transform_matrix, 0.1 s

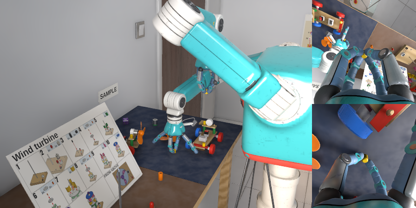R 419 11 16, -1 1 -100, 5 100 1, 9, tips 0 -10 124, 96 0 108, 0 13 124, -96 0 108. L 268 100 328, 1 0 -100, -93 38 -1, 8, tips 0 11 123, 10 0 123, 0 -10 123, -11 0 123. Base. Camera -31 1108 689, 41 -84 -37, -90 -43 -1
right matrix: -0.999 0.051 -0.006 0.419 0.051 0.999 0.012 0.011 0.007 0.011 -1.000 0.016; gripper: 0.009; thumb: 0.000 -0.010 0.124; index: 0.096 0.000 0.108; middle: 0.000 0.013 0.124; ring: -0.096 0.000 0.108
left matrix: -0.378 -0.926 0.007 0.268 -0.926 0.378 0.000 0.100 -0.003 -0.006 -1.000 0.328; gripper: 0.008; thumb: 0.000 0.011 0.123; index: 0.010 0.000 0.123; middle: 0.000 -0.010 0.123; ring: -0.011 0.000 0.123
base: 0.000 0.000 0.000

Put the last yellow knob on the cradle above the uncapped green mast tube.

right matrix: -0.999 0.051 -0.006 0.419 0.051 0.999 0.011 0.011 0.007 0.011 -1.000 0.015; gripper: 0.000; thumb: 0.000 -0.005 0.120; index: 0.093 0.000 0.111; middle: 0.000 0.005 0.119; ring: -0.093 0.000 0.111
left matrix: -0.382 -0.924 0.007 0.269 -0.924 0.382 0.000 0.098 -0.003 -0.006 -1.000 0.325; gripper: 0.000; thumb: 0.000 0.003 0.119; index: 0.003 0.003 0.120; middle: -0.001 -0.001 0.119; ring: -0.002 0.003 0.119
base: 0.000 0.000 0.001
